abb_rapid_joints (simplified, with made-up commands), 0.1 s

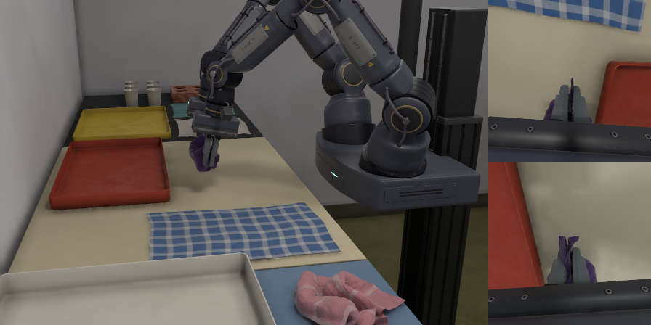R joints -4 35 7 105 -43 39 -48, 500 -156 97, 21 0 -98, -98 2 -21, 7. L joints -29 46 -5 95 -30 41 -44, 504 17 97, 20 0 -98, 98 -2 20, 4. Torso joints 487. Base. Camera 676 1340 528, -19 -93 -31, -98 20 0
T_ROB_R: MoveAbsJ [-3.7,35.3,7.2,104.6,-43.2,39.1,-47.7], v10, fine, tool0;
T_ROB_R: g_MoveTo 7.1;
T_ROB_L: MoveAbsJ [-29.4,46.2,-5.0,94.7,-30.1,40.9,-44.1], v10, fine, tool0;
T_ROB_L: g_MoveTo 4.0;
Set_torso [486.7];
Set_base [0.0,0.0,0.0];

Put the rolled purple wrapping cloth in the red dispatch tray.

T_ROB_R: MoveAbsJ [-1.3,40.0,6.9,95.1,-44.4,38.2,-52.1], v400, fine, tool0;
T_ROB_R: g_MoveTo 7.0;
T_ROB_L: MoveAbsJ [-28.4,52.4,-5.5,83.8,-31.3,40.9,-44.9], v500, fine, tool0;
T_ROB_L: g_MoveTo 2.9;
